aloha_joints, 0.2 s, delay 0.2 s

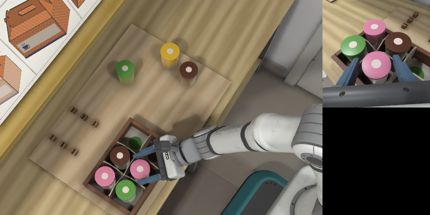R joints -13 19 137 -54 -37 -156, 521 216 103, 52 62 -59, 77 -64 0, 62. Torso joints 422. Base. Camera 313 392 1334, 21 -27 -94, -79 -62 0
[-0.223, 0.337, 2.385, -0.950, -0.646, -2.721, 0.57, 0.422, 0.000, 0.000, 0.000]

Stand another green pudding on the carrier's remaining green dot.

[-0.163, 0.263, 2.328, -1.183, -0.606, -2.499, 0.68, 0.421, 0.000, 0.000, 0.000]
